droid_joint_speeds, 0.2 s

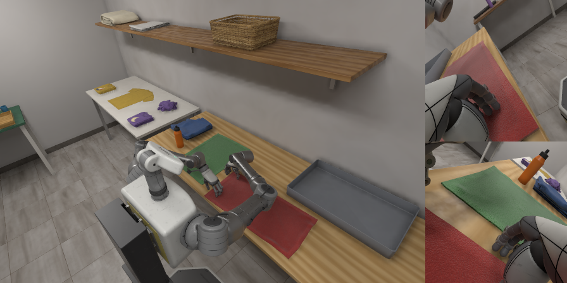R joints 69 11 -66 69 82 -56 -27, 643 174 16, 0 -1 -100, 0 100 -1, 69, tips 12 8 134, 25 93 135, 7 93 135, -12 93 132. L joints 39 68 -58 130 86 -47 -31, 454 176 18, 0 -7 -100, 0 100 -7, 68, tips 12 -9 134, 25 -94 135, 7 -93 135, -12 -94 131. Torso joints 693. Base. Camera -189 -608 1131, 54 61 -58, 70 -71 -9

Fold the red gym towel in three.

[0.00, 0.02, 0.01, 0.01, 0.01, -0.01, 0.00, 0.38, -0.001, 0.019, 0.000, -0.005, -0.016, 0.000, 0.000, -0.002, -0.001, 0.000, -0.021, 0.000, -0.01, 0.00, 0.00, 0.01, -0.03, 0.02, 0.02, 0.39, 0.000, -0.030, 0.000, 0.000, 0.012, 0.000, 0.000, 0.002, 0.000, 0.000, 0.022, 0.000, 0.000, 0.000, 0.000, 0.00]
